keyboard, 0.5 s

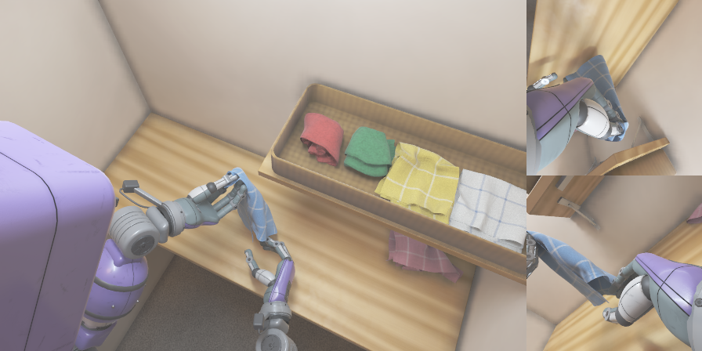R -57 857 293, -62 21 75, 77 0 64, 25, tips 15 27 124, 21 67 125, 4 67 125, -13 68 122. L -92 685 379, 80 -17 58, -14 -98 -10, 0, tips 16 -40 125, 21 -50 126, 4 -48 125, -13 -47 122. Base. Camera 1748, -4 87 49, 100 5 0

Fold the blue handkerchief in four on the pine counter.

R> a5 r5 w21 index 0 1 0 ring 0 -2 0
